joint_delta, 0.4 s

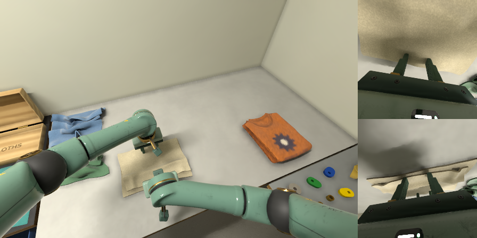R joints 31 9 -78 93 30 -93 93, 371 39 826, 47 12 -87, -25 97 -1, 50. L joints 56 9 -78 58 73 -85 90, 517 79 821, 13 3 -99, -25 97 0, 46. Torso joints 424. Base. Head -6 49. Camera 117 -8 1459, 66 -7 -75, -10 -100 0

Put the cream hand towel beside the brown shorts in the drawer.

R495501490490477518504500 L500499500498499502499500 B500500500
